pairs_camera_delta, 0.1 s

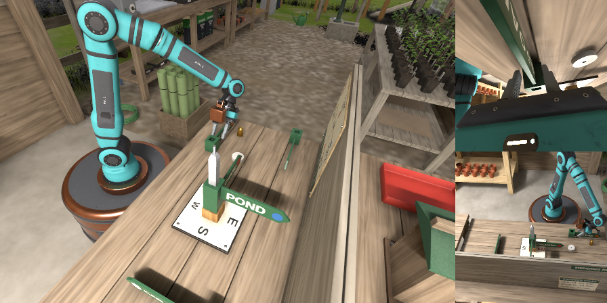R -42 -80 1072, -30 94 17, 89 34 -31, 42. Camera 712, 5 -74 -68

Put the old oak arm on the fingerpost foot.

position x=-1 y=+3 z=+2 rotation rx=+0.1 ry=+0.1 rz=+0.0
